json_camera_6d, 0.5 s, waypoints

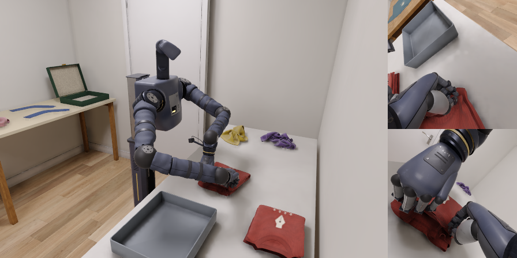R 163 276 1228, 13 77 63, 41 -62 67, 0, tips 13 44 122, 17 54 125, 4 53 125, -13 47 122, -27 50 109. L 54 253 1284, 12 77 63, 37 -62 69, 0, tips 16 -45 122, 24 -56 126, 4 -52 124, -13 -49 122, -27 -50 109. Base. Camera 742, 2 -93 -36
{"right": {"position": [0.163, 0.276, 1.228], "rotation": [-0.902, -0.169, 0.397, 0.411, -0.616, 0.672], "gripper": 0.000, "thumb": [0.013, 0.044, 0.122], "index": [0.017, 0.054, 0.125], "middle": [0.004, 0.053, 0.125], "ring": [-0.013, 0.047, 0.122], "little": [-0.027, 0.050, 0.109]}, "left": {"position": [0.054, 0.253, 1.284], "rotation": [-0.923, -0.153, 0.354, 0.368, -0.625, 0.689], "gripper": 0.000, "thumb": [0.016, -0.045, 0.122], "index": [0.024, -0.056, 0.126], "middle": [0.004, -0.052, 0.124], "ring": [-0.013, -0.049, 0.122], "little": [-0.027, -0.050, 0.109]}, "base": [0.000, 0.000, 0.000]}

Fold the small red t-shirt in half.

{"right": {"position": [0.159, 0.284, 1.223], "rotation": [-0.902, -0.169, 0.397, 0.411, -0.617, 0.671], "gripper": 0.002, "thumb": [0.016, 0.036, 0.123], "index": [0.020, 0.060, 0.125], "middle": [0.004, 0.062, 0.125], "ring": [-0.013, 0.062, 0.123], "little": [-0.028, 0.062, 0.110]}, "left": {"position": [0.048, 0.264, 1.275], "rotation": [-0.922, -0.153, 0.354, 0.368, -0.625, 0.688], "gripper": 0.002, "thumb": [0.015, -0.036, 0.123], "index": [0.021, -0.060, 0.124], "middle": [0.004, -0.061, 0.125], "ring": [-0.013, -0.061, 0.122], "little": [-0.029, -0.063, 0.110]}, "base": [0.000, 0.000, 0.000]}
